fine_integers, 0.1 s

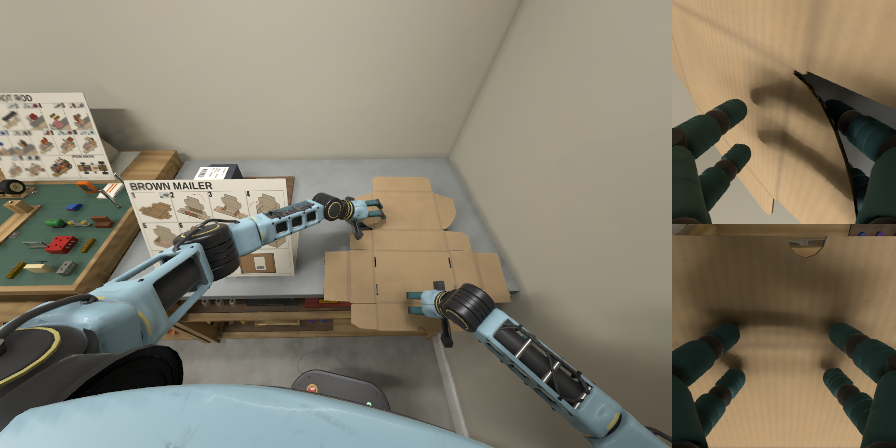R 392 -189 792, 36 8 -93, -20 98 0, 60, tips 19 -38 131, 19 38 132, -19 38 131, -19 -38 131. L 641 -13 844, 50 -61 -61, -6 69 -73, 49, tips 19 33 131, 19 -33 131, -19 -33 131, -19 33 131. Base. Camera 127 14 1432, 61 12 -79, 20 -98 0
39217,-18871,79223,-2796,27567,582,5956,1913,-3753,13101,1857,3823,13158,-1857,3767,13094,-1857,-3763,13094,64090,-1300,84389,-3537,24496,-10336,4929,1890,3259,13139,1857,-3291,13128,-1857,-3292,13128,-1857,3293,13131,0,0,0

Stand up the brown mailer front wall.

41224,-17521,81823,-2633,25930,781,5944,1811,-3756,13101,1857,3839,13102,-1857,3840,13102,-1857,-3836,13103,64058,-1430,84430,-3381,24519,-10323,4944,1886,3271,13141,1857,-3284,13145,-1857,-3284,13145,-1857,3275,13147,-3,-3,0
